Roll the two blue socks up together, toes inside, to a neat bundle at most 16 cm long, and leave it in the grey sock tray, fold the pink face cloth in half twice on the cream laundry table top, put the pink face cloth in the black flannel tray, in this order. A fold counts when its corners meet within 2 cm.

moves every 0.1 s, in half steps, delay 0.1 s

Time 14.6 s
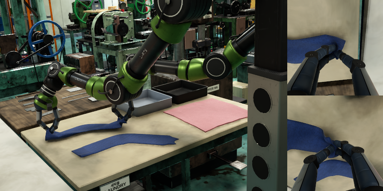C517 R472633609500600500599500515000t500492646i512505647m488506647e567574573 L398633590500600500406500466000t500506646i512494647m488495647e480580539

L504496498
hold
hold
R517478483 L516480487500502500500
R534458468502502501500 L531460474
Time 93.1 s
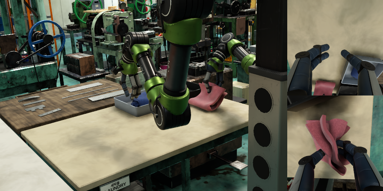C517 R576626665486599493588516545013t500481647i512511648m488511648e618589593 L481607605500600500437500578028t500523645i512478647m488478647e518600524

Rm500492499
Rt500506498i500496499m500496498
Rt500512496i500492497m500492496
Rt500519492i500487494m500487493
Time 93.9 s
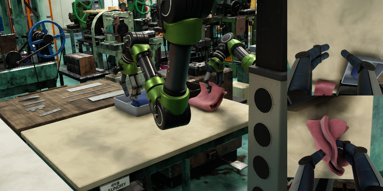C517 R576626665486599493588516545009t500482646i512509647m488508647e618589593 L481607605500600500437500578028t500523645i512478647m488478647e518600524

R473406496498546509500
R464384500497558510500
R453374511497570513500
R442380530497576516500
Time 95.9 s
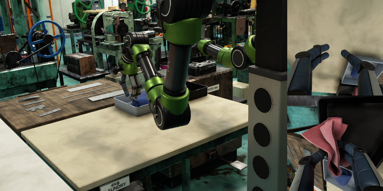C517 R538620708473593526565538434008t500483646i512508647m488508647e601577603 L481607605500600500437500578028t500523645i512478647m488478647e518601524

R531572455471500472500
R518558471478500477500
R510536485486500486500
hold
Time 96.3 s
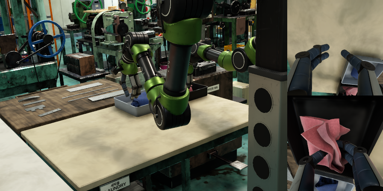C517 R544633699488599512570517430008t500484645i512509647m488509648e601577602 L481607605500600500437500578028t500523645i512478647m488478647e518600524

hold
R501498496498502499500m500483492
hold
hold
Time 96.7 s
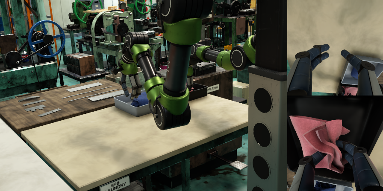C517 R545635698491599509570512430007t500484645i512509647m488509648e600575603 L481607605500600501437500578028t500523645i512478647m488478647e518601524

hold
hold
R503498497t500515494i500490495m500487494
R503496497t500501498i500504498m500503498
R507496495t500487500i500519499m500518499
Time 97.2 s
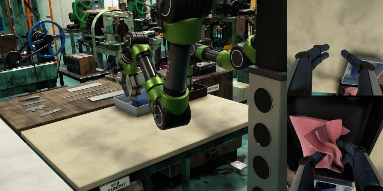C517 R545635698491599509570512429008t500484645i512510647m488510648e600575603 L481607605500600500437500578028t500523645i512478647m488478647e518601524

R507494495t500482501i500520500m500519499
R508492493t500481501i500521500m500521499
R508486491t500490500i500511500m500511499
R510476488t500497500i500504500
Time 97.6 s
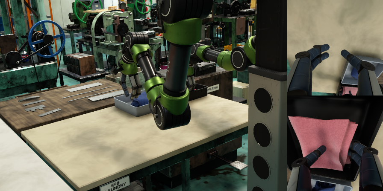C517 R545634698491599508570512429047t500467646i512531647m488530647e600576603 L481607605500600500437500578028t500523645i512478647m488478647e518601524

R514466483t500501500m500501500
R522450476i500499500m500499500
R529438470
R529422470
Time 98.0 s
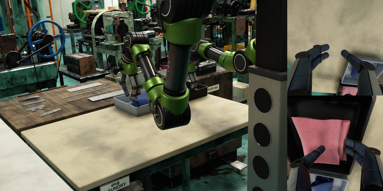C517 R548629695491599509570512429049t500466646i512532647m488532646e602579600 L481607605500600500437500578028t500523645i512478647m488478647e518601524

R524412476
R515412484
R509418492
R504434495
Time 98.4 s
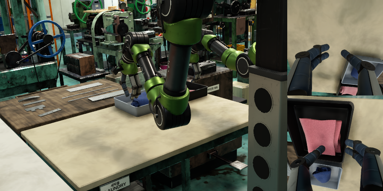C517 R551616692491599509570512429049t500467646i512532647m488532646e604582597 L481607605500600500437500578028t500523645i512478647m488478647e518601524

R503450497
R503470497
R503484497
hold
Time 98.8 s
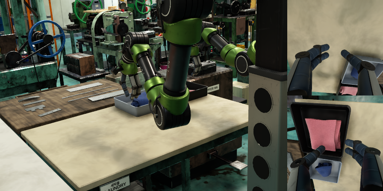C517 R552608691491599509570512429049t500467646i512532647m488532646e603581599 L481607605500600500437500578028t500523645i512478647m488478647e518601524

hold
hold
R498510506498498499500
R494522513497498497500
R491540524495500496500
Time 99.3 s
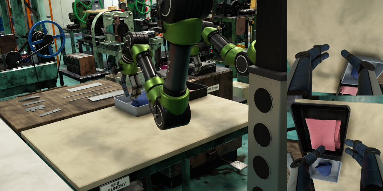C517 R552608692492599508570512429049t500467646i512532647m488532646e603580599 L481607605500600501437500578028t500523645i512478647m488478647e518601524

R486554533495500493500
R483570540493500492500
R480578548493500492500
R480582548493500492500
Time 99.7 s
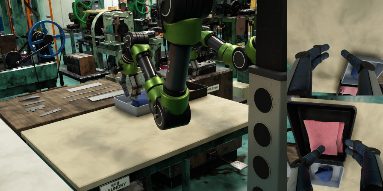C517 R550616697495600505570507429049t500467646i512532647m488532646e601576604 L481607605500600501437500578028t500523645i512478647m488478647e518601524

R482582545495502493500
R488576531501502496500
R493566518506504499500
R498552506509504502500
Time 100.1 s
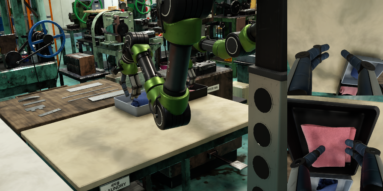C517 R547630704499600501570502429049t500467646i512532647m488532646e596562613 L481607605500600500437500578028t500523645i512478647m488478647e518601524

R500538500510502503500
R503522497506502502500
R505512494502504501500
R510508490496506499500
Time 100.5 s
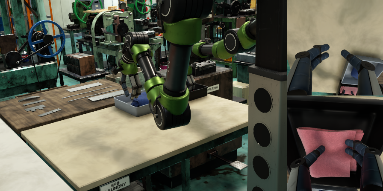C517 R546637706498600505569505428048t500467646i512532647m488532646e596561614 L481607604500600501437500578028t500523645i512478647m488478647e518601524

R513506487491508498500
R517506485491510498500m500501501
R519504482491512498500
R519506482494514498500t500501500i500503501m500503502
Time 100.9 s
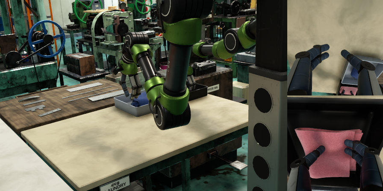C517 R547637705499600502566503425047t500466646i512530646m488530646e596560614 L481607605500600500437500578028t500523645i512478647m488478647e518600524

R518504481497512497500
R517504483498512499500m500504501
R514506483498510499500
Ri500503500
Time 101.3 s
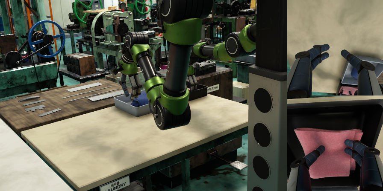C517 R550637703500600500561501421047t500466646i512531647m488531647e597565611 L481607604500600501437500578028t500523645i512478647m488478647e518601524

R508506491
Ri500503500
hold
Rt500501500i500503501m500504500
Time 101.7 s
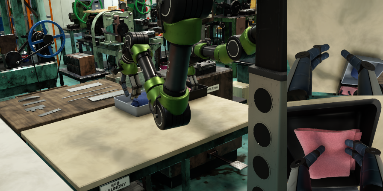C517 R551637702500600500559500419048t500467646i512532646m488532647e597567610 L481607605500600501437500578028t500523645i512478647m488478647e518601524

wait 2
R506506489
R507504488
R506500489
R506488492
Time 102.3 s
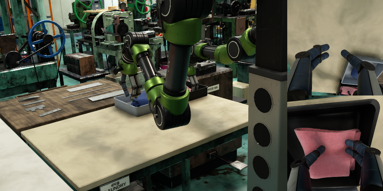C517 R551637702500600500559500419048t500467646i512532647m488532646e598568610 L481607605500600501437500578028t500523645i512478647m488478647e518601524

R505472494
R503450493
R502428491502498501500m500501500
R501410486505496504500i500499500m500498500
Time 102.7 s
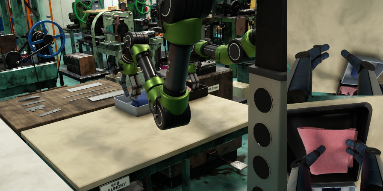C517 R552632701500600500559500419050t500467646i512534647m488535647e598570608 L481607605500600500437500578028t500523645i512478647m488478647e518601524

R502400476508494506500
R501402467511492509500t500499500
R500410464511490509500
R499426469511490509500m500499500
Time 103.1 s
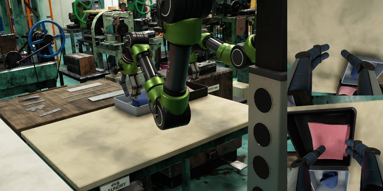C517 R551617698496600505561506421049t500467646i512533647m488533647e600575604 L481607605500600500437500578028t500523645i512478647m488478647e518601524

R500442474508492506500
R501460483
R500476490
hold
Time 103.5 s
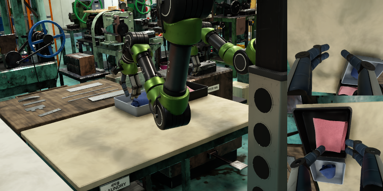C517 R551608694493599509564512424049t500467646i512533647m488532647e602579600 L481607605500600500437500578028t500523645i512478647m488478647e518601524

hold
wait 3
R501498498502500501500
hold
hold
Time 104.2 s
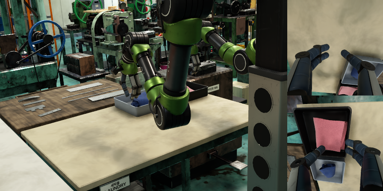C517 R551607694492599509564512424049t500467646i512533647m488532647e602579600 L481607605500600501437500578028t500523645i512478647m488478647e518601524

hold
hold
hold
hold
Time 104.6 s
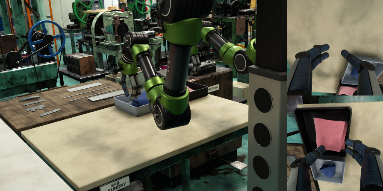C517 R551607694492599509564512424049t500467646i512533647m488532647e602579600 L481607605500600500437500578028t500523645i512478647m488478647e518601524

hold
hold
hold
hold
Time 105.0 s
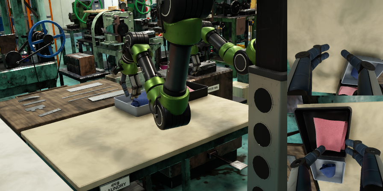C517 R551607694492599509564512424049t500467646i512533647m488532647e602579600 L481607605500600500437500578028t500523645i512478647m488478647e518601524

done
